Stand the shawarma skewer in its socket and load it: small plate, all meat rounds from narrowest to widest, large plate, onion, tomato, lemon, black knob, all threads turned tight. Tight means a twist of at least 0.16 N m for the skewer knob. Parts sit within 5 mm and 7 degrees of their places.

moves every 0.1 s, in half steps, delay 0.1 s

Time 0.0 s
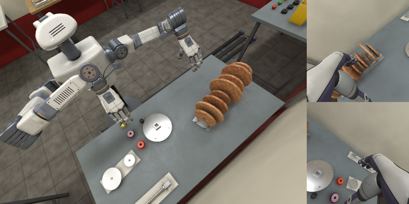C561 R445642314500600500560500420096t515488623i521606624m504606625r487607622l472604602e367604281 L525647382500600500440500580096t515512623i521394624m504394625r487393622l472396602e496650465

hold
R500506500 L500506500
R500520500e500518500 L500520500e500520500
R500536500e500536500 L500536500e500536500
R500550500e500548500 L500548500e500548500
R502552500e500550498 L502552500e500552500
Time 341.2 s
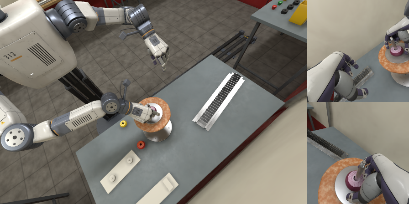C561 R474660320519591536588500452049t515503624i515590626m506544572r490540564l479539557e368609278 L490628365508599488441514580038t515490624i515417625m507456574r490459566l479461560e444617460

R484472468m500500501l500500501
R478460457
R467460442
R458472428502502502500l500500501
R448502418504504503500
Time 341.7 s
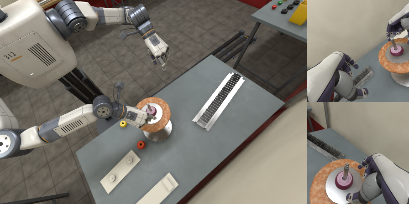C561 R470653311520591536588500452049t515503624i515590626m506544574r490540566l479539559e362604271 L490628365508599488441514580038t515490624i515417625m507456574r490459566l479461560e444617460

R441542418504504503500
R441578429503504505500
R445598440502504502500
R452610455500504502500
R458616467500506500500
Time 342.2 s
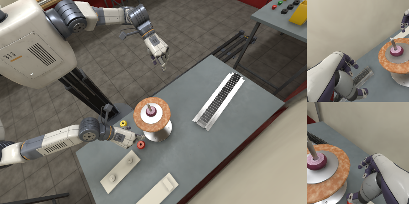C561 R455665292519591537586503449049t515503624i515590626m506544574r490540566l478539560e346609262 L490628365508599488441514580038t515490624i515417625m507456574r490459566l479461560e444617460

R466620479498506498500
R472624488
R484624501496504497500
R496618509496504497500
R503602517
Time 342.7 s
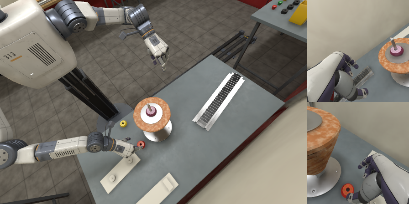C561 R447696287521591535584502446049t515503624i515590626m506544574r490540566l478539560e339624267 L490628365508599488441514580038t515490624i515417625m507456574r490459566l479461560e444617460

R509574518498502498500
R507546514
R505518505
hold
R500500500
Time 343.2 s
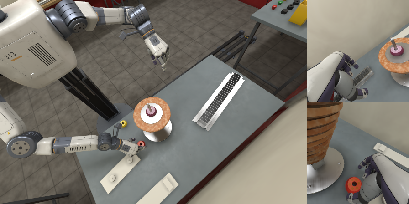C561 R448713290523591534583500445049t515503624i515590626m506544574r490540566l478539560e343633277 L490628365508599488441514580038t515490624i515417625m507456574r490459566l479461560e444617460

hold
R500502500
R500516500
R500532500
R500540500
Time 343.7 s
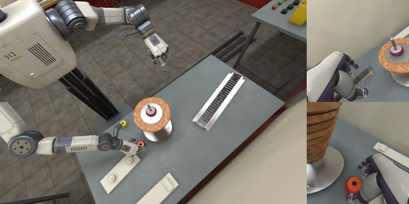C561 R448715290523591534583500445049t515503624i515590626m506544574r490540566l478539560e343633278 L490628365508599488441514580038t515490624i515417625m507456574r490459566l479461560e444617460

R500536498
R500534500
R500532500
R500520500
hold
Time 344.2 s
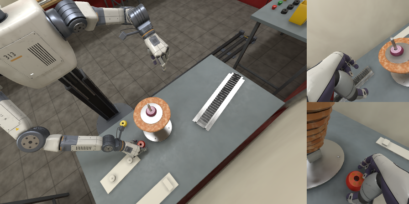C561 R448724290523591534583500445049t515503624i515590626m506544574r490540566l478539560e347636283 L490628365508599488441514580038t515490624i515417625m507456574r490459566l479461560e444617460

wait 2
Rt500505500i500496500
hold
Rt500505500i500496500
Rt500504500i500496500
Rt500504500i500496500
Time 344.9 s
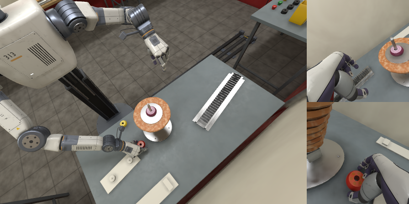C561 R448725290523591534583500445042t515508624i515586625m506544574r490540566l478539560e347636284 L490628365508599488441514580038t515490624i515417625m507456574r490459566l479461560e444617460

Rt500504500i500495500
Rt500504500i500495500
Rt500504500i500495500
Ri500495500
Rt500502500i500497500r500500499l500500499
Rt500505500i501495500m500500497r500500497l501500497
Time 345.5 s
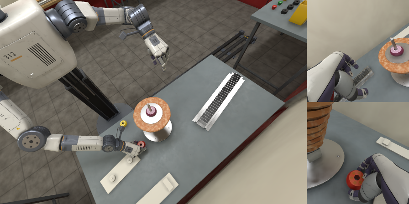C561 R448725290523591534583500445035t515512624i515580626m506544574r490540566l478539560e347636284 L490628365508599488441514580038t515490624i515417625m507456574r490459566l479461560e444617460

hold
Rt500507499i500494499m500500497r500500497l501500497
Ri500494499m500500497r500500497l500500498
Rm500500497l500500498
Rm500500497r500501498l500501498
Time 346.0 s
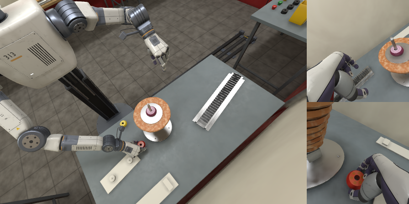C561 R448725290523591534583500445033t515513624i515579625m506544570r490540562l479539556e347636284 L490628365508599488441514580038t515490624i515417625m507456574r490459566l479461560e444617460

Rm500500497
R500498500
R500486500r499501498l500501499
R498470498
R493452494
R488436491
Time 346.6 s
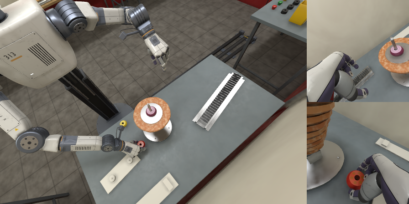C561 R448722290523591534583500444033t515514624i515579625m506544566r490541559l478541554e346636282 L490628365508599488441514580038t515490624i515417625m507456574r490459566l479461560e444617460

R482408488496496501500
R479384492493494505500
R482370500491492506500
R487364512488490508500
R499364524488490508500e504436460
